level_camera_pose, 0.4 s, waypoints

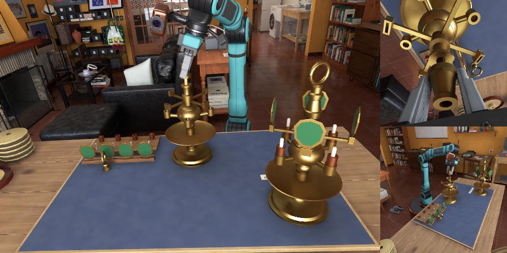R -33 223 784, -34 94 6, -17 0 -98, 35. Base. Camera 1405, -4 47 88, 100 8 0
R492556446466594506483500402035 B500500500

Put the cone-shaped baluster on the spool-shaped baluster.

R492562446466594506483500402024
